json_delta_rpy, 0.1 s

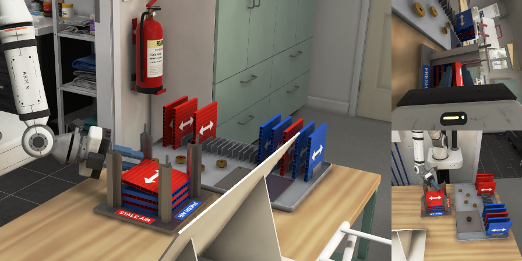R 609 -1 85, 75 60 -27, 33 1 94, 23. Base. Camera 1337 -1061 643, -45 82 -35, 87 49 3

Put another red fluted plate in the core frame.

{"arm": {"position": {"x": -9.6, "y": 0.9, "z": 4.3}, "rotation": {"roll": -0.1, "pitch": 2.5, "yaw": -2.6}}}
